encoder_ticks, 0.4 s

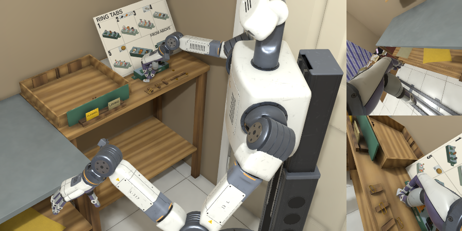R joints -29 53 36 83 71 -48 -19, 381 -673 813, 5 -1 -100, 97 -22 6, 0, tips 15 40 124, 17 51 125, 7 44 64, -10 40 57, -21 40 52. L joints 31 14 -20 103 11 -92 23, 602 167 911, 0 0 -100, -100 0 0, 96, tips 15 12 123, 21 -106 124, 4 -106 125, -13 -107 122, -28 -104 102. Torso joints 707. Camera 375 1083 1978, -5 -78 -62, -100 5 2
1714,2650,2459,2992,2850,1497,1830,0,15,40,124,17,51,125,7,44,64,-10,40,57,-21,40,52,2399,2208,1817,3222,2173,998,2305,96,15,12,123,21,-106,124,4,-106,125,-13,-107,122,-28,-104,102,707

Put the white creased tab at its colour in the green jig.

1907,2731,2344,2703,3174,1255,1193,0,16,47,122,19,44,123,7,45,62,-10,41,57,-21,41,51,2399,2208,1817,3221,2173,998,2305,96,15,12,123,21,-106,124,4,-106,125,-13,-107,122,-28,-104,102,707
